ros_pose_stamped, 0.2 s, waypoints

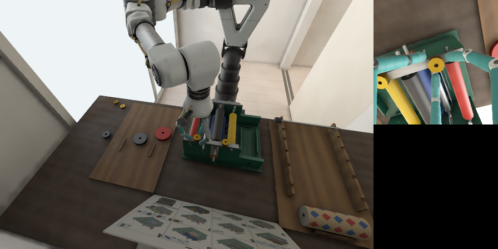R 665 -98 148, 0 0 -100, -75 -66 1, 35, tips 0 -24 199, 21 12 200, -20 12 199. Base. Camera 1005 -40 644, -61 -17 -77, -22 97 -4
pose: {position: {x: 0.6648, y: -0.0980, z: 0.1479}, orientation: {x: 0.911, y: -0.413, z: -0.001, w: 0.003}}
gripper: {position: 0.0347}
thumb: {thumb_x: 0.0000, thumb_y: -0.0238, thumb_z: 0.1991}
index: {index_x: 0.0206, index_y: 0.0120, index_z: 0.1995}
middle: {middle_x: -0.0204, middle_y: 0.0118, middle_z: 0.1992}
base: {forward: 0.0000, left: 0.0000, turn_left: 0.000}

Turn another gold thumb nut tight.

pose: {position: {x: 0.6652, y: -0.0984, z: 0.1476}, orientation: {x: 0.996, y: -0.090, z: 0.000, w: 0.003}}
gripper: {position: 0.0345}
thumb: {thumb_x: 0.0000, thumb_y: -0.0239, thumb_z: 0.1990}
index: {index_x: 0.0208, index_y: 0.0111, index_z: 0.1998}
middle: {middle_x: -0.0205, middle_y: 0.0118, middle_z: 0.1992}
base: {forward: 0.0000, left: -0.0001, turn_left: 0.000}
